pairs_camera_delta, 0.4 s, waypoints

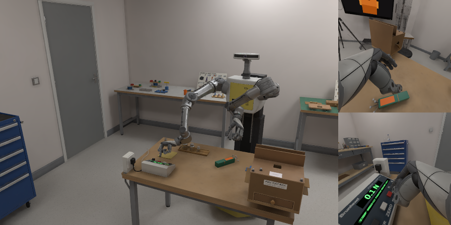R -62 315 1835, -44 85 -29, -88 -35 33, 0, tips 23 48 86, 19 51 134, 6 47 80, -11 44 71. L 438 170 1785, -58 81 -6, -47 -27 84, 58, tips 13 -14 134, 25 -87 136, 7 -88 135, -12 -88 131. Base. Camera 962, -1 -95 -32

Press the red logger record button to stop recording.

R: position x=+0 y=+0 z=-1 rotation rx=+0.2 ry=+0.0 rz=-0.1 thumb thumb_x=+0 thumb_y=+1 thumb_z=+1 index index_x=+0 index_y=+0 index_z=+1 middle middle_x=+0 middle_y=+0 middle_z=+0 ring ring_x=+0 ring_y=+0 ring_z=+0 | L: position x=-9 y=-113 z=-54 rotation rx=-0.1 ry=+0.0 rz=+0.1 grip=-1 thumb thumb_x=+0 thumb_y=-1 thumb_z=+0 index index_x=+0 index_y=+0 index_z=+0 middle middle_x=+0 middle_y=+0 middle_z=+0 ring ring_x=+0 ring_y=+0 ring_z=+0 | base forward=+0 left=+0 turn_left=+0.0
